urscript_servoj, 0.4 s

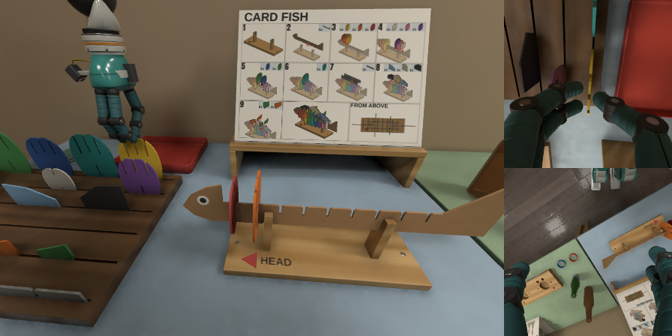R joints -18 147 61 98 -37 97 138, 316 -196 485, 0 0 -100, 0 100 0, 126, tips 0 -75 146, 12 74 147, -12 74 147. L joints 76 93 -88 95 -77 69 43, 395 479 117, -5 -3 -100, 89 45 -6, 10, tips 0 14 145, 12 -13 147, -12 -13 147. Torso joints 487. Base. Head 32 32. Camera 184 47 284, 72 44 -53, 52 -85 0
servoj([-0.3126, 2.5588, 1.0619, 1.7027, -0.6371, 1.6908, 2.4171]) # right
rq_move(0) # right
set_thumb([0.000, -0.075, 0.146]) # right
set_index([0.012, 0.074, 0.147]) # right
set_middle([-0.012, 0.074, 0.147]) # right
servoj([1.3193, 1.6159, -1.5361, 1.6647, -1.3525, 1.2067, 0.7497]) # left
rq_move(235) # left
set_thumb([0.000, 0.014, 0.145]) # left
set_index([0.012, -0.013, 0.147]) # left
set_middle([-0.012, -0.013, 0.147]) # left
set_torso([0.487])
set_base([0.000, 0.000, 0.0000])
set_head([0.5523, 0.5596])

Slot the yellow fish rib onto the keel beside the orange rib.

servoj([1.2971, 1.5995, -1.5421, 1.6551, -1.3621, 1.1777, 0.7508]) # left
set_base([0.000, 0.000, 0.0001])
set_head([0.5502, 0.5584])
